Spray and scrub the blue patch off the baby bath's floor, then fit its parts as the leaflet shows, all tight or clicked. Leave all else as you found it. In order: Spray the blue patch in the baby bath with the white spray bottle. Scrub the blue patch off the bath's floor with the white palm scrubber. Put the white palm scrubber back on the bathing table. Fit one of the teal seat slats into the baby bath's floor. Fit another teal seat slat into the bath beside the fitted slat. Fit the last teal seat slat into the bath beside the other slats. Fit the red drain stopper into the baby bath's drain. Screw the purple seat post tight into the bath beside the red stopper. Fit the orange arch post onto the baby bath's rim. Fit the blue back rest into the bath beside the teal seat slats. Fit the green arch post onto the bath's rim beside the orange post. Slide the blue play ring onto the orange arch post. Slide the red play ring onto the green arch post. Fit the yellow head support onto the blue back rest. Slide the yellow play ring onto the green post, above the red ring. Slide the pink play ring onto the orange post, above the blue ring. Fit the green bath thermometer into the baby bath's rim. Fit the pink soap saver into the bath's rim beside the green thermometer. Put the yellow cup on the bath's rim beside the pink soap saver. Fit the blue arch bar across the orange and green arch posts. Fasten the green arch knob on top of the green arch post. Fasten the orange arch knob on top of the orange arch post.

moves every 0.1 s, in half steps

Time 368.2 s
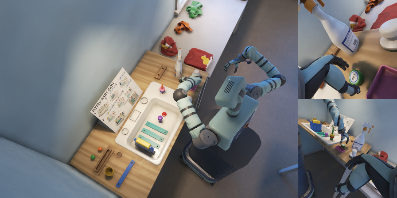C561 R638843492490590458403500523056t513505605i518573605m504573606e710824454 L547864479500600500572500431058t512496605i518426606m503426605e529785406

L500540498502498498500
L500524498t500496500i500504500m500505500
Lt500496500i500504500m500505500
L501500496t500496500i500504500m500505500
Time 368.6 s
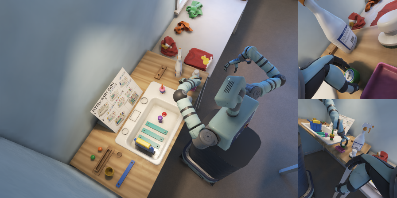C561 R638843492490590458403500523056t513505605i518573605m504573606e710824454 L547870479501600500573500432046t513490605i518431606m503432605e530789407

L501500496t500496500i500504500m500505500
Lt500496500i500505500m500505500
Lt500496500i500505500m500505500
Lt500499500i500506500m500502500
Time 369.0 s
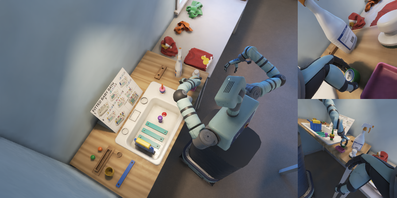C561 R638843492490590458403500523056t513505605i518573605m504573606e710824454 L547869479501600500573500432038t513487605i518436606m503437605e530789407

Li500501500m501500500
Lt500493499i500504499m500502499
Lt501486498i500507498m500504499
L498496498t501482497i500510498m500505499
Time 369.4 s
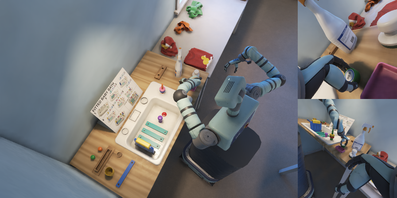C561 R638843492490590458403500523056t513505605i518573605m504573606e710824454 L547869479501600500573500432037t513486604i518437605m503437605e530789407

L497474495m500505499
L494448491500498500500t501483497i499511498m500506499
L482424480500494500500
L471412471500490500500
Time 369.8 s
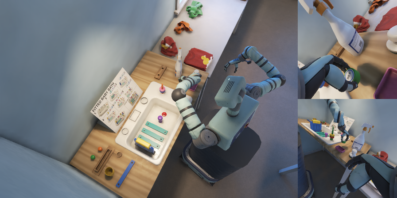C561 R638843492490590458403500523056t513505605i518573605m504573606e710824454 L544856476501600501575500434036t513486605i518437605m503438605e527781404

Re500498502 L462412465500488500500e481426463
L453416459500486502500
L441434449498486502500
L431454438498486500500
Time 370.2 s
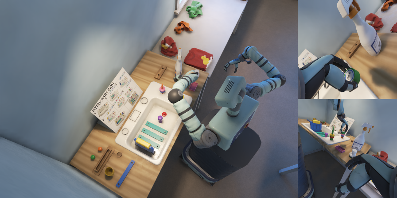C561 R638843492490590458403500523056t513505605i518573605m504573606e710824454 L533840467500600501581501442036t513486605i517437605m503438605e521766395

L422474432500486500500
L417492429500486500500
L417500429498486500500
L417502429498486500500
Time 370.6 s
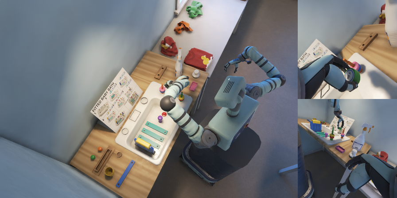C561 R637843492490590458403500523056t513505605i518573605m504573606e710824454 L515837452500600501587500450036t513486605i517437605m503438605e509760380

L419502429498486500500
L419502429498488502500
L419502429500488502500
L419500429500488500500
